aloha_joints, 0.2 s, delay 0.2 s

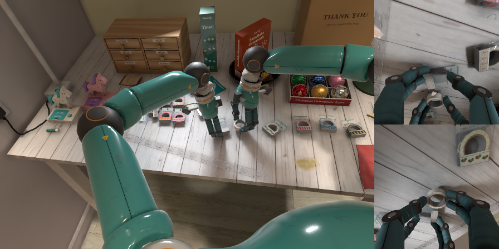R joints 110 41 -79 77 -81 76 44, 563 -17 32, -8 18 -98, -97 -25 3, 35, tips 0 -26 145, 12 25 146, -12 26 146. L joints 111 48 -85 82 -79 70 48, 572 63 23, -2 -18 -98, 99 -14 0, 36, tips 0 27 145, 12 -21 145, -12 -29 147. Torso joints 371. Camera 29 161 697, 65 0 -76, -16 -98 -13
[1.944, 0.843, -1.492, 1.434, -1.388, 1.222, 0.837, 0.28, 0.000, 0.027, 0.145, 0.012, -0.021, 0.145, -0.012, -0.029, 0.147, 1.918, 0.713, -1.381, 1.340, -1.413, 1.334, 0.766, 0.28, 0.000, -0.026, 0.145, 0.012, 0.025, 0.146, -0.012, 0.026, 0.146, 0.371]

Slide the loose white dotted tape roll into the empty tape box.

[1.938, 0.838, -1.493, 1.424, -1.388, 1.220, 0.831, 0.16, 0.000, 0.020, 0.143, 0.012, -0.020, 0.145, -0.012, -0.020, 0.145, 1.917, 0.643, -1.384, 1.231, -1.419, 1.332, 0.696, 0.16, 0.000, -0.020, 0.144, 0.012, 0.022, 0.146, -0.012, 0.021, 0.145, 0.371]
